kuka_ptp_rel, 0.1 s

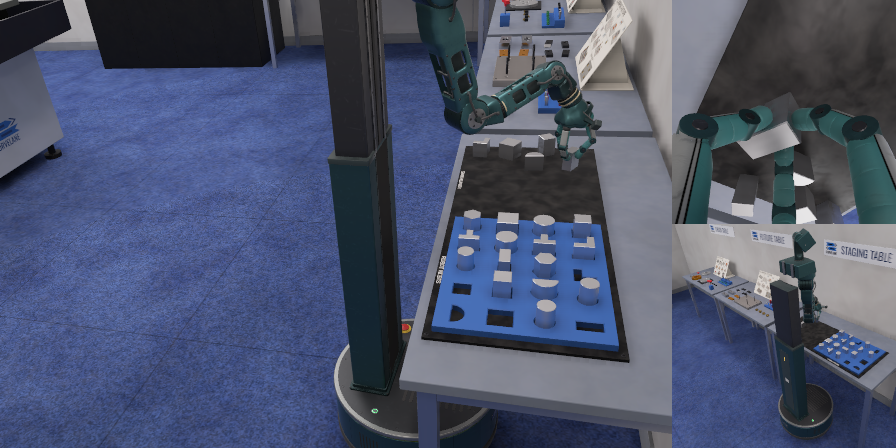R joints -43 9 98 -23 -74 -144, 405 251 928, 0 1 -100, -99 -13 0, 22, tips 0 -21 151, 14 8 150, -19 11 151. Torso joints 810. Base. Camera 363 -1426 1708, -32 79 -51, 94 32 -10

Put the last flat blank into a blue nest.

PTP_REL {A1 2.88, A2 -1.53, A3 3.42, A4 0.55, A5 -1.24, A6 -1.69}
GRIP(7.3)
